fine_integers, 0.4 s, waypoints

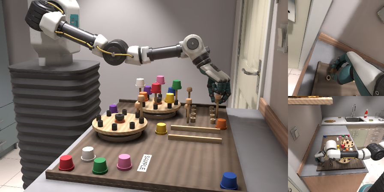R 727 -199 56, 0 -1 -100, 94 -35 0, 13, tips 14 31 125, 24 59 126, 6 59 125, -10 40 62, -21 39 56. Base. Camera 664 -1267 350, -19 95 -26, 98 20 0
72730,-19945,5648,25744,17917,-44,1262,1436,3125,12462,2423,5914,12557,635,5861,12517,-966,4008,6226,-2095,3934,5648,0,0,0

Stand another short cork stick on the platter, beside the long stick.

70950,-22167,10440,25722,17882,133,0,1533,4118,12161,2313,5326,12379,622,5548,12401,-964,4004,5833,-2009,4040,5371,70,-43,7
